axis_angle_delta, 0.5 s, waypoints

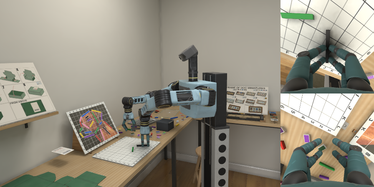R 482 -244 66, -1 0 -100, 98 -21 -1, 25, tips 19 -21 131, 19 20 131, -19 21 131, -19 -21 131. L 403 -3 23, 0 0 -100, -17 -98 0, 5, tips 19 11 131, 19 -10 131, -19 -10 131, -19 10 131. Base. Camera 656 1351 585, -17 -97 -15, -98 18 -4

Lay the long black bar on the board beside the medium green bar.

right rotation: 0.77 -0.63 0.11 0.5; gripper: 2.5; index: 0.0 0.0 0.0; middle: 0.0 0.0 0.0; ring: 0.0 0.0 0.0
left position: 0.0 0.0 1.2; rotation: 0.57 -0.41 0.72 0.1; gripper: 2.5; thumb: 0.0 1.1 0.0; index: 0.0 -1.1 0.0; middle: 0.0 -1.1 0.0; ring: 0.0 1.1 0.0
base: 0.0 0.0 0.0
